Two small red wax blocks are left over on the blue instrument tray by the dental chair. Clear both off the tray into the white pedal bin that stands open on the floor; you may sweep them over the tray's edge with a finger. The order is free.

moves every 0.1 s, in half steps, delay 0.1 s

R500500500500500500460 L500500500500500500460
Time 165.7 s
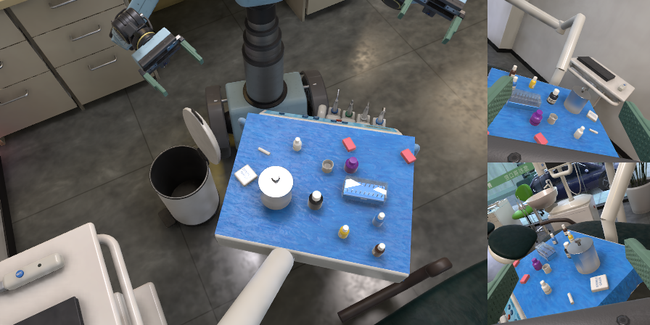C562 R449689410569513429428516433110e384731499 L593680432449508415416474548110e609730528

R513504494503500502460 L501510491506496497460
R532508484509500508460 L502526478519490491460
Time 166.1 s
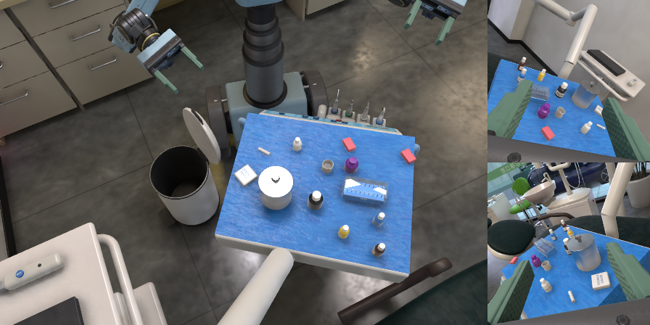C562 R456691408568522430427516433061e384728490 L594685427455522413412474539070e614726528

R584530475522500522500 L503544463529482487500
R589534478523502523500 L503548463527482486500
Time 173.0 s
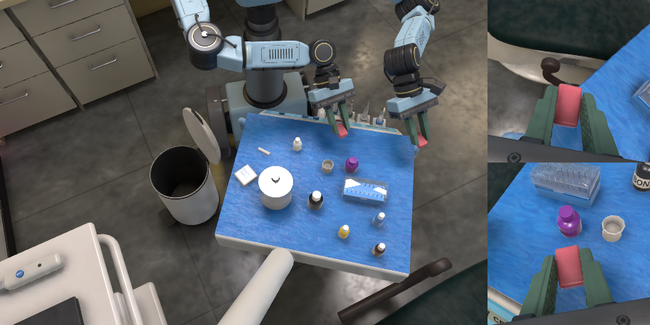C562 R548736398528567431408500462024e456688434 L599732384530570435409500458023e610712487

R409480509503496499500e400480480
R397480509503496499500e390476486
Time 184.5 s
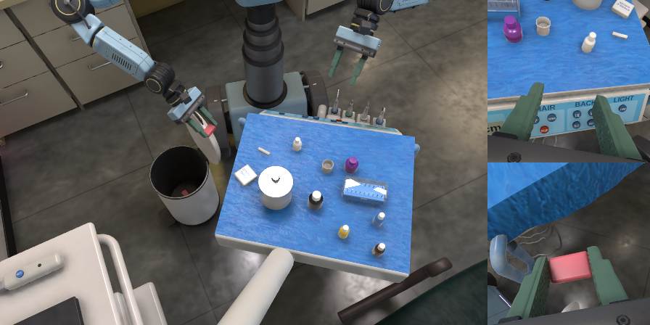C562 R451762416559571462445501417039e366683473 L550719427464570438413500550050e625703506

R442588508501504503500
R445590511502504504500
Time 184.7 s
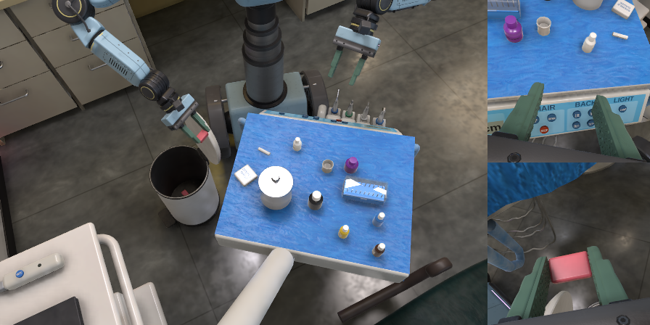C562 R445771416557572461444500417039e366686474 L550719427464570438413500550050e625703506

R447590511503504506500
R447590511503504506500
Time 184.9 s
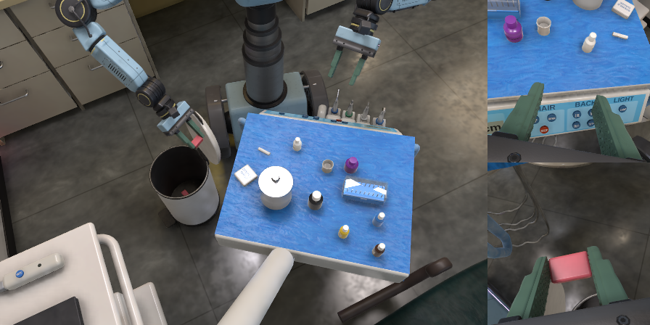C562 R439781418556573461442500418039e367689474 L550719427464570438413500550050e625703506

R449592512503504506500
R450594514503504506500
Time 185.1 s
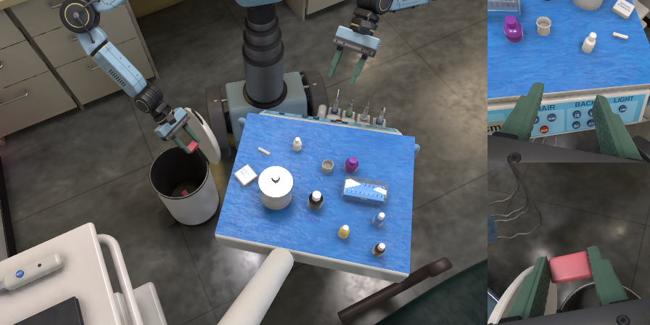C562 R433791419554575461441500419039e369694473 L550719427464570438413500550050e625703506

R451594515502504508500
R454594515504504509500e523554500
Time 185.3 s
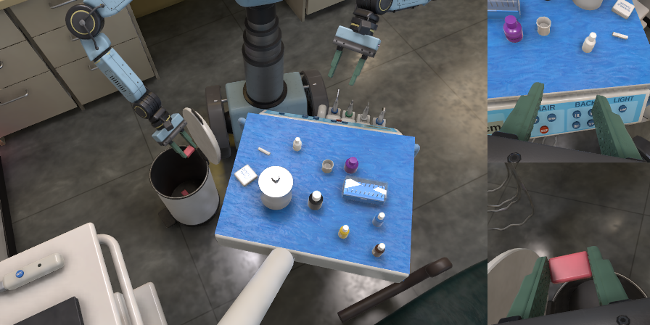C562 R428802420551577461440499420039e371699473 L550719427464570438413500550050e625703506

R459596515504504509500
R460596516504504509500
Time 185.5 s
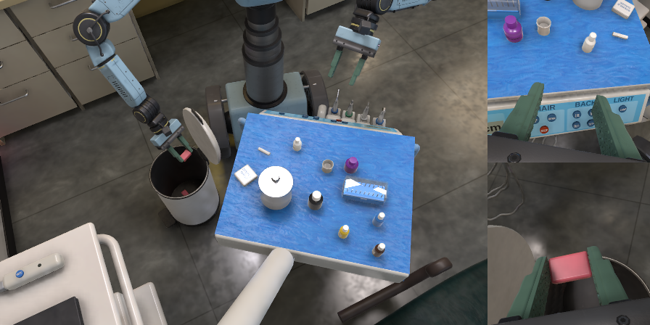C562 R423812422548579462439498421039e375705472 L550720427464570438413500550050e625703506

R463598515504504509500
R468598516504504509500
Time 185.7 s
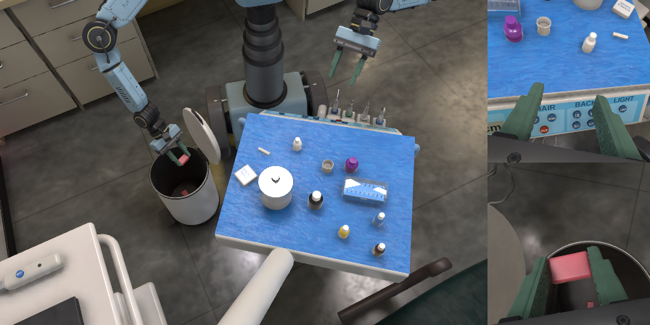C562 R418823424545581462438498421039e380712471 L550719427464570438413500550050e625703506

R476592514504502509500
R482580510502502508500
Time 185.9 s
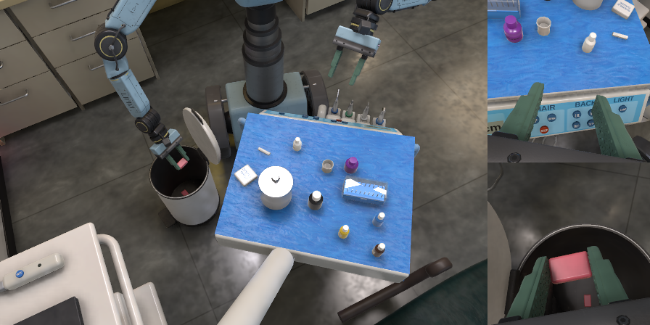C562 R415834426542583463438497422039e387720470 L550719427464570438413500550050e625703506

R489562507500502507500
R492544505501502505527
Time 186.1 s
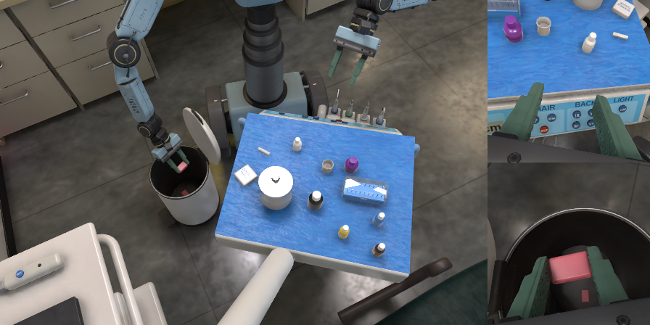C562 R414842427540584463437496422039e393726471 L550719427464570438413500550050e625703506

R496522500
hold
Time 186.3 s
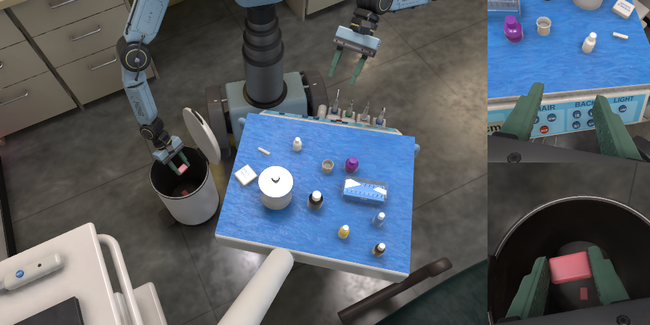C562 R414846427539585463437496422054e397729471 L550719427464570438413500550050e625703506

hold
R500500500
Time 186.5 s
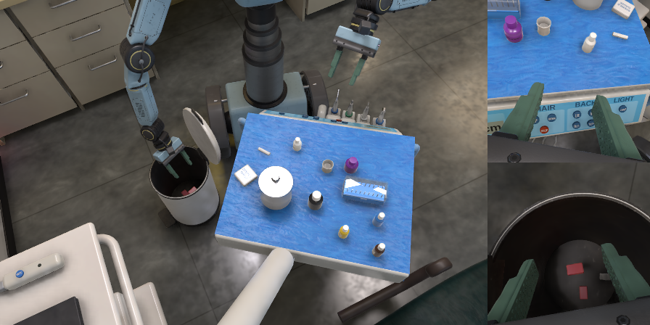C562 R413846427539585464437495422066e397729471 L550719427464570438413500550050e625703506

hold
hold
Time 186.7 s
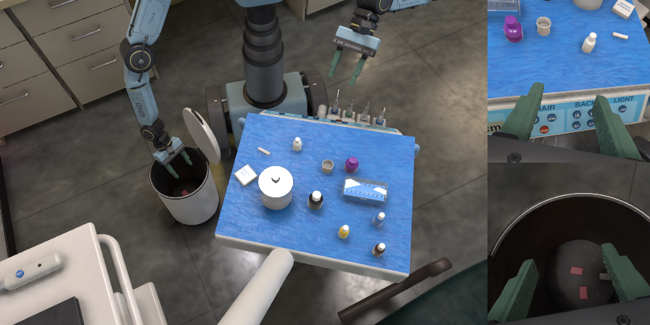C562 R413846427539585463437495423066e397729471 L550719427464570438413500550050e625703506

R501478498498500499514
R503454495498500496500
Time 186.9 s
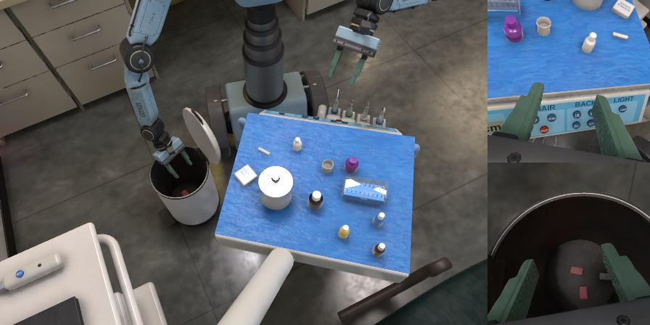C562 R414845427539585463437495423071e394727471 L550720427464570438413500550050e625703506

R508432491499498495500
R518418490498496492500
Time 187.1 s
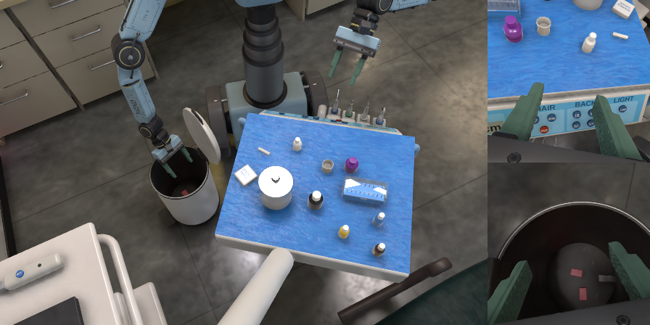C562 R414837426540584463437496422080e387721471 L550719427464570438413500550050e625703506

R522414487496498491500
R523424488497498494500
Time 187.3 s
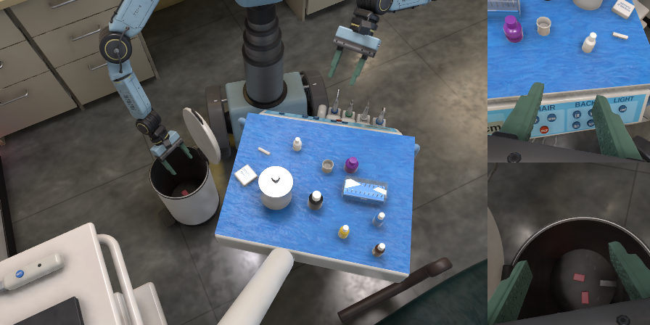C562 R417828425543582462438497422080e381714471 L550719427464570438413500550050e625703506

R522440490499498495500
R518456492499498495500
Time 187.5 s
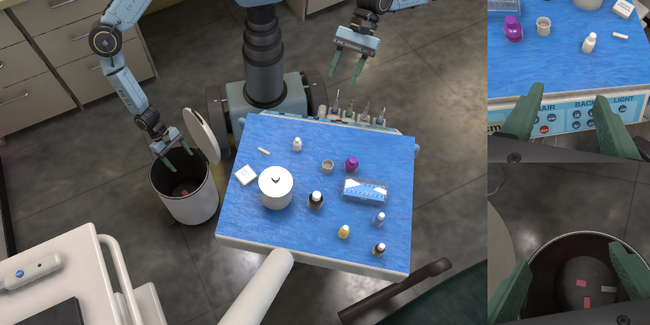C562 R419821423545581462438497421080e377709472 L550719427464570438413500550050e625703506

R509476496
hold
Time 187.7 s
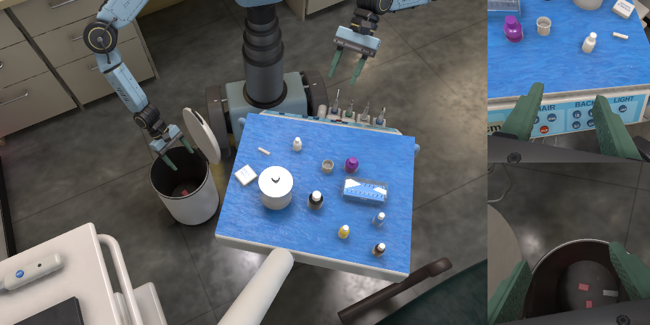C562 R420818423546580461439497421080e376707472 L550719427464570438413500550050e625703506

hold
hold
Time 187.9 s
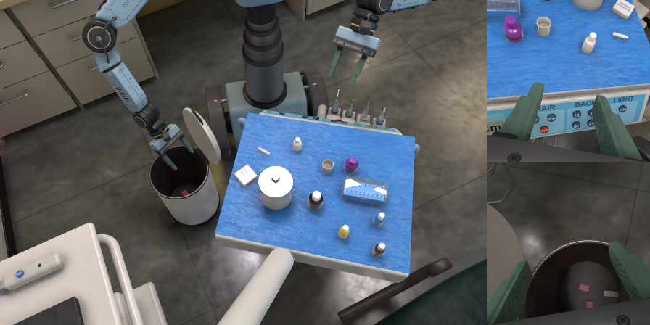C562 R420818423546580462439498421080e376707472 L550720427464570438413500550050e625703506

hold
hold
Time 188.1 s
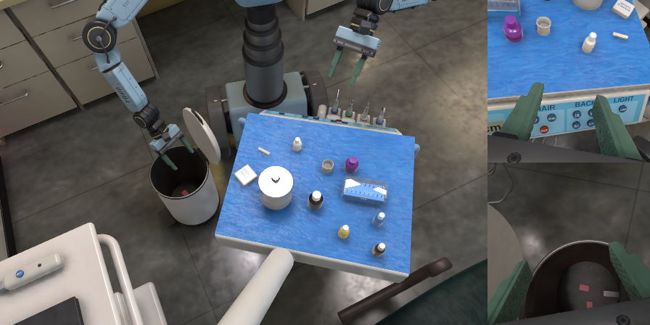C562 R420818423546580462439498421080e376707472 L550719427464570438413500550050e625703506

hold
hold
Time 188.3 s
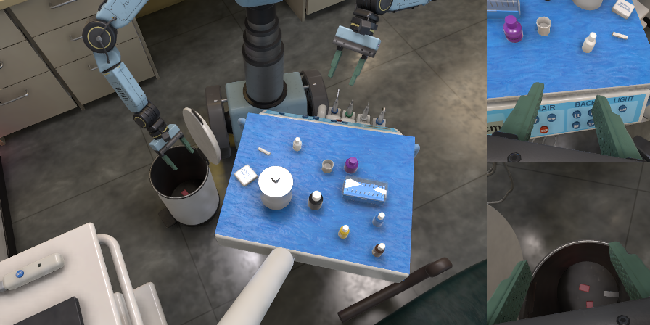C562 R420818423546580462439498421080e376707472 L550719427464570438413500550050e625703506

hold
hold
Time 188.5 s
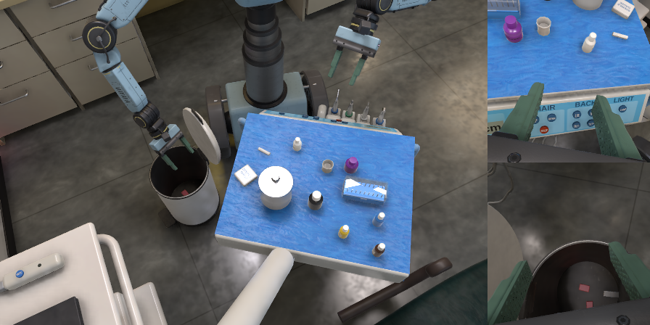C562 R420818423546580462439498421080e376707472 L550719427464570438413500550050e625703506

done
